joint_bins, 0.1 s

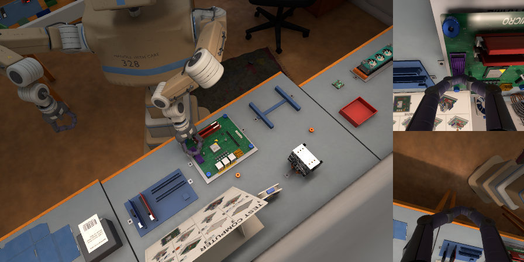R joints 141 50 -126 129 -74 25 27, 309 -332 990, 0 0 -100, -71 70 0, 0, tips 0 -3 138, 0 6 144. L joints 109 -6 -127 108 -72 -13 143, 413 159 854, 43 26 -87, -52 86 0, 0, tips 0 10 143, 0 1 142. Torso joints 470. Base. Camera 850 221 1866, -47 -5 -88, 6 99 -8

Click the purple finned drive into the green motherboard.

128 128 128 128 128 128 128 0 128 124 131 128 134 134 128 127 128 129 127 128 129 0 128 128 128 128 128 128 128 128 128 128
